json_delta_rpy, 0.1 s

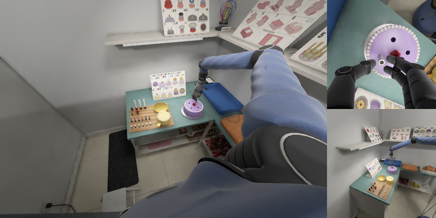R 721 -760 152, -8 8 -99, -24 97 9, 22, tips 0 -26 177, 15 21 179, -15 17 177. Base. Camera 128 -49 907, 60 -32 -73, -48 -88 0

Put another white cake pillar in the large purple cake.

{"arm": {"position": {"x": 3.1, "y": 4.4, "z": 11.5}, "grip": 0.19}}
